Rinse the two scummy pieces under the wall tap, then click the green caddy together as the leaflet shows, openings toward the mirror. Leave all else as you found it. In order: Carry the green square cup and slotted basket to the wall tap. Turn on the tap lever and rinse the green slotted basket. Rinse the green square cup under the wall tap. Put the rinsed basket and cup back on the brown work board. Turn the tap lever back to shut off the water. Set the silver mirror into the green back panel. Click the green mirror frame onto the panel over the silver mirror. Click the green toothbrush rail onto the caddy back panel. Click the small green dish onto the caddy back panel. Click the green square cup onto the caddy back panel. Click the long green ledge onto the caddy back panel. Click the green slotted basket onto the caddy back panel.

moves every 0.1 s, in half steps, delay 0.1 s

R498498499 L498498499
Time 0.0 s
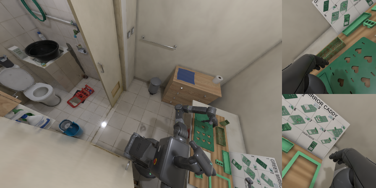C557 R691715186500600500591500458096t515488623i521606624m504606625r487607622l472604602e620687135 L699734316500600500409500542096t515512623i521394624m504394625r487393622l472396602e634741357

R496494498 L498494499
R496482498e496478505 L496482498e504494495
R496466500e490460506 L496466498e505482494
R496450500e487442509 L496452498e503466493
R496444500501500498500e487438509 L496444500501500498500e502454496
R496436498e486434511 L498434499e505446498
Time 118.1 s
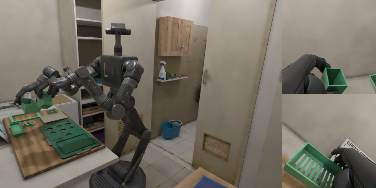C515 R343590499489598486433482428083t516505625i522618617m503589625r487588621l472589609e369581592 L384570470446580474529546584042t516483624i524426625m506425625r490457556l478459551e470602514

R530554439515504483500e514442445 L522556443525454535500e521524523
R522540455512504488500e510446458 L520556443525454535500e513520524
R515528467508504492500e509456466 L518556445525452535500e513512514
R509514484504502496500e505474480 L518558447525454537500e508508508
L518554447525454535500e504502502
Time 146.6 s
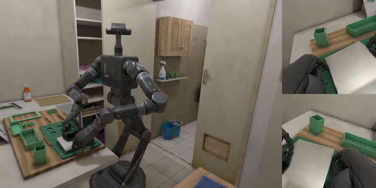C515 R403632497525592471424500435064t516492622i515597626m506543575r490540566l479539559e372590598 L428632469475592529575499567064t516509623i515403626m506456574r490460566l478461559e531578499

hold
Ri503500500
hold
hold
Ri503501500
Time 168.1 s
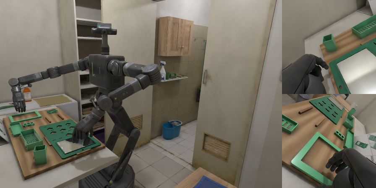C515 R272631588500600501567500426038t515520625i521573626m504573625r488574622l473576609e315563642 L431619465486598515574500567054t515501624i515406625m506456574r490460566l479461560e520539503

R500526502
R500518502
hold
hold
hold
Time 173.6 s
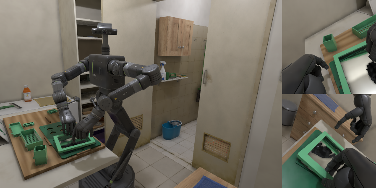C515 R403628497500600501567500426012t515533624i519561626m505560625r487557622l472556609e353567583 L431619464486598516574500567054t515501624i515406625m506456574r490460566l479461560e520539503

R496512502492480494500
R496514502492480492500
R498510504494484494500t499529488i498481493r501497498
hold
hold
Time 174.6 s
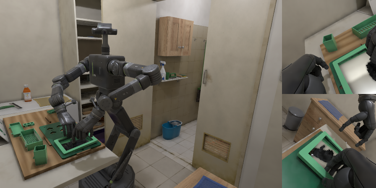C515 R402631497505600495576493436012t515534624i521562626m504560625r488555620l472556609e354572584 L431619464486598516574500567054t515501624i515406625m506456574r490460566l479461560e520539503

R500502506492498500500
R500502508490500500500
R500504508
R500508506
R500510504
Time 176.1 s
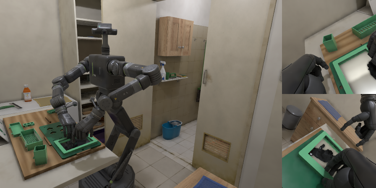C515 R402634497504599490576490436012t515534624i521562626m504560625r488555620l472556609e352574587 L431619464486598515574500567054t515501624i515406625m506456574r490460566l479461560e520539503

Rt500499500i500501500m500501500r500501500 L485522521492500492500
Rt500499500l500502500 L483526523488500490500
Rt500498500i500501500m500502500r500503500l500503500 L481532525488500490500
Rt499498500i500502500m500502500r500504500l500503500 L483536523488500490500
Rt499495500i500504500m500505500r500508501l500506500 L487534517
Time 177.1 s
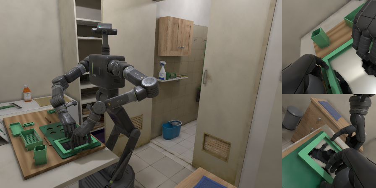C515 R402631497504599490577490436031t515524624i521571625m503569625r488569621l472570609e351572587 L426632469495600505574500567055t515501624i515406625m506456574r490460566l479461560e518557504

R485484521516520505500 L500502504
R483498521516520505500i500499500 Li500499500
R488506512510514504500
R494510508
R500508504
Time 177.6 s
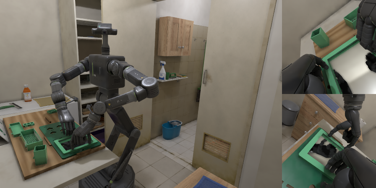C515 R399630501500600500568500427030t515524624i521569625m503569625r488569621l472571609e348569587 L426632470495600505574500567055t515501624i515406625m506456574r490460566l479461560e518557504

hold
hold
hold
R500500500 L500504504i501499500
R500506500 L500508504
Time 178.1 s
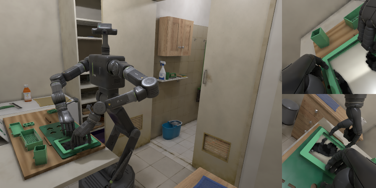C515 R399631501500600500568500426030t515524624i521569625m503569625r488569621l472571609e348569587 L426632470495600505574501567055t515501624i515406625m506456574r490460566l479461560e518557504

R500512502 L500512504
R498516504
R498516504m501500500 L502514504
hold
R496516504i501502501m501501501
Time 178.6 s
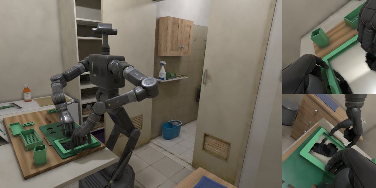C515 R399632501501600499568498426029t515524624i521568625m504569625r488569621l472571609e349570587 L426632470495600505574501567055t514501624i515405625m506456574r490460566l479461560e518558504

R496516504 L502516502
Rm500501501
R496518504i501503501 L502516504500500500500t502499501i499500500
Rm499502501
hold
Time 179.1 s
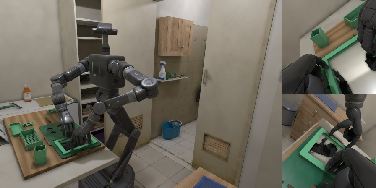C515 R399632501501600498567498426029t515524624i521567625m505568625r488569621l472571609e349571587 L426632470495600505574500567055t514501624i515405625m506456574r490460566l479461560e518558504

Ri500504501
Ri500505501 L502516502t503500500i500501500
Rm499503501 Lt502496501i500506501
R496512506t500497500i501509502m500506501r500503500l500503500 L502514502t501492501i500510501m500500498r500500499l500500499
R496490504t500492500i501516501m500514501r500509500l500509500 L502500504t501496501i500505501m500500499
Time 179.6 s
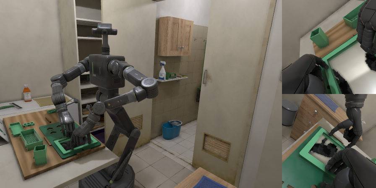C515 R399632501501600498568498426029t515524624i521568625m504568625r488570621l472572609e349571587 L426632470495600505574500567055t514501625i515406626m506456574r490460566l479461560e518558504

R490464506t500491500i501518501m500516501r500509500l500509500 L502484504t501505500i500495500
R465446517t500494500i501516500m500511500 L502464502t501512498i500488498m500500501r500500501l500500501
R427444535i500500499m500500499 L498446502i501487498
R390466554502502500500i499494500m500496500e426478559 L498446504i500493498m500500501
R372488563i499493500m500496500e429488569 L496458506t500503499
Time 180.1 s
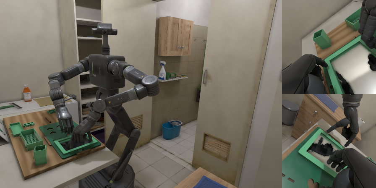C515 R391623504500600500568500426053t515515624i522584625m504582625r488579621l472581610e338566593 L427626469495600505574500567070t515510623i515395624m506456574r490460566l478461560e519551503

R366504565502502500500m500498500 L498476504i500499500
R368508563m500499500
R368508563
R368506561502502502500
R366508563e465496567
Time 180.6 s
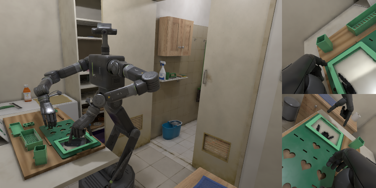C515 R362624518500600500567500426049t515515624i521579626m504579625r488579621l472581610e327566609 L426622470495600505574500567072t515512623i515394624m506456574r490460566l478461560e519549503

R366506563e470494561
R364506565500502500500e474496557
R368506563e482498549
R382508557e487498535
R400504548
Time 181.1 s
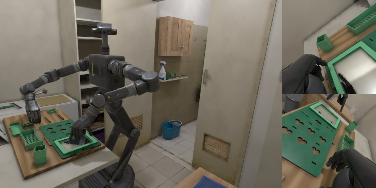C515 R327626533500600501565501424049t515515624i521579626m504579626r488579621l472581610e319566625 L426622470495600505574500567072t515512623i515394624m506456574r490460566l478461560e519549503

R423504537502502502500
R445502528
R469500517
hold
hold
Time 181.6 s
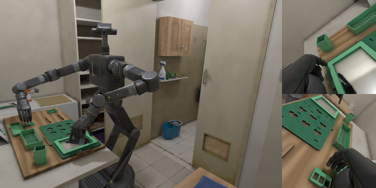C515 R312627540499600502565502424049t515515624i521579626m504579626r488579621l472581610e318566627 L426622470495600505574500567072t515512623i515394624m506456574r490460566l478461560e519549503

hold
hold
hold
hold
L500496504
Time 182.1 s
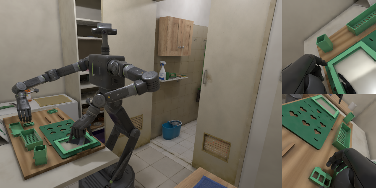C515 R312627540499600502565502424049t515515624i521579626m504579626r488579621l472581610e318565627 L426622470495600505574500567072t515512623i515394624m506456574r490460566l478461560e519549503

hold
hold
hold
hold
hold
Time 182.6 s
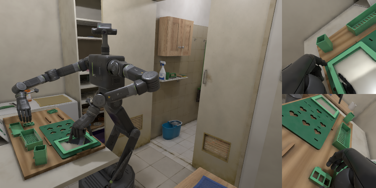C515 R312627540499600502565502424049t515515624i521579626m504579626r488579621l472581610e318565627 L426622470495600505574500567072t515512623i515394624m506456574r490460566l478461560e519549503

hold
hold
hold
hold
hold
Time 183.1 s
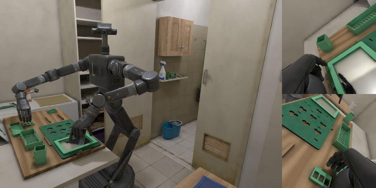C515 R312627540499600502565502424049t515515624i521579626m504579626r488579621l472581610e318565627 L426622470495600505574500567072t515512623i515394624m506456574r490460566l478461560e519549503

hold
hold
R500510502498500498500
R500524500496500498500
R502536500496500498500
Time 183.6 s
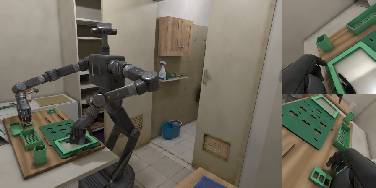C515 R312628540500600501565501424049t515515624i521579626m504579626r488579621l472581610e319567627 L426622470495600505574500567072t515512623i515394624m506456574r490460566l478461560e519549503

R500536500
R500530502
R500522502
hold
R500504504
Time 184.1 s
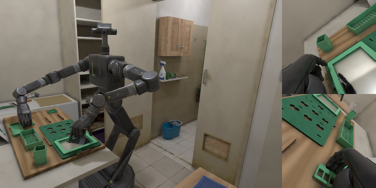C515 R312636539500600500565500424049t515515624i521579626m504579626r488579621l472581610e321570626 L426622470495600505574500567072t515512623i515394624m506456574r490460566l478461560e519549503

hold
hold
hold
hold
hold
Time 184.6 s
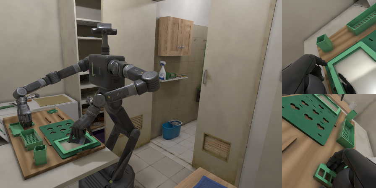C515 R312636540500600500565500424049t515515624i521579626m504579626r488579621l472581609e320571626 L426622470495600505574500567072t515512623i515394624m506456574r490460566l478461560e519549503

Rt500503500i500496500m500496500r500497500l501498500
Rt500505500i500495500m500495500r500495500l500496500
Ri500494500m500495500
Rt500504500i500494500m500495500r500496500l500496500
Rt500504500i500494500m500494500r500496500l500496500
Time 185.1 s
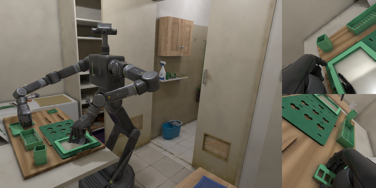C515 R312636540500600500565500424040t515519624i521573626m504574626r488574621l472578609e320571626 L426622470495600505574500567072t515512623i515394624m506456574r490460566l478461560e519549503

Rt500501500i500498500m500499500r500495500l500495500
Rt500508499i500497499m500499499r500494500l500493500
Rt501515497i500494498m500498498
Rt501519496i500491498m500496498r500499500l500497500
Rm500495499r500498500
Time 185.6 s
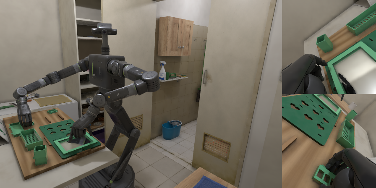C515 R312636540500600500565500424036t515520624i521571625m504573625r488569622l472571609e320570626 L426622470495600505574500567072t515512623i515394624m506456574r490460566l478461560e519549503

R502494502i500490498m500493499l500498500
R510476498500504500500i500491498r500497499
R526458491500512500500l500497500
R561458476500530500500t500516496i500493498m500494498l500497500e485478525
R591468464500546500500e485474521
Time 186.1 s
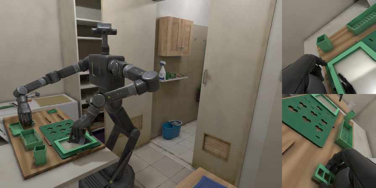C515 R315632538500600500561500421032t516523624i521568625m504571625r488567621l472568609e319568629 L426622470495600505574500567072t515512623i515394624m506456574r490460566l478461560e519549503

R612478456498554500500
R616482455498556498500e502498490
R618484453500556498500e519532473
R618486451500560498500e532550457
R610488454500558500500
